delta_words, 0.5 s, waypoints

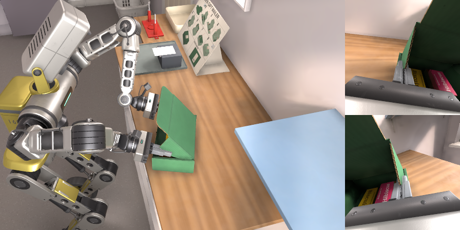R 1 914 734, 97 24 -9, -9 0 -100, 2. L 19 917 958, 97 24 -9, -9 0 -100, 2. Base. Camera 1817, 1 70 71, 100 -2 0

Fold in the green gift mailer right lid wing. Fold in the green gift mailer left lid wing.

R down 1 tipaway 0 open 25 L right 1 tipaway 0 close 2 B500500500
